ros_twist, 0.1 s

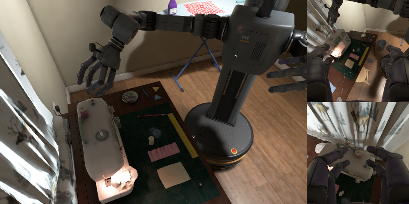R 749 -543 427, 69 -31 -65, -41 -91 0, 48, tips 22 -34 176, 22 34 176, -22 33 176, -22 -33 176. L 544 80 546, -8 -85 -52, -92 26 -28, 151, tips 22 88 176, 22 -88 176, -22 -88 176, -22 88 176. Camera 1167 -73 971, -61 -29 -74, -42 91 -1

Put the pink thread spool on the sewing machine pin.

right_twist: {linear: {x: -0.043, y: 0.020, z: 0.047}, angular: {x: 0.00, y: 0.00, z: 0.00}}
right_gripper: {position: 0.048}
right_thumb: {thumb_x: 0.000, thumb_y: 0.000, thumb_z: 0.000}
right_index: {index_x: 0.000, index_y: 0.000, index_z: 0.000}
right_middle: {middle_x: 0.000, middle_y: 0.000, middle_z: 0.000}
right_ring: {ring_x: 0.000, ring_y: 0.000, ring_z: 0.000}
left_twist: {linear: {x: 0.000, y: 0.000, z: 0.000}, angular: {x: 0.00, y: 0.00, z: 0.00}}
left_gripper: {position: 0.151}
left_thumb: {thumb_x: 0.000, thumb_y: 0.000, thumb_z: 0.000}
left_index: {index_x: 0.000, index_y: 0.000, index_z: 0.000}
left_middle: {middle_x: 0.000, middle_y: 0.000, middle_z: 0.000}
left_ring: {ring_x: 0.000, ring_y: 0.000, ring_z: 0.000}
